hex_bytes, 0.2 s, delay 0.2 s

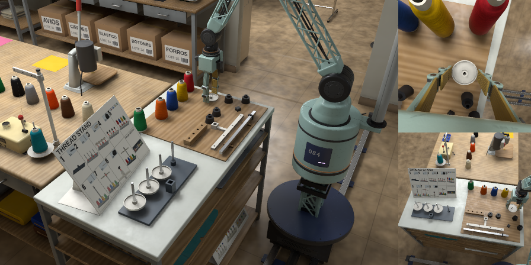R 57 1118 1913, 0 100 1, 49 -1 87, 82. Camera 1155, 0 58 81, 100 0 0

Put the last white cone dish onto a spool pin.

7AC6476DA80380272B96B
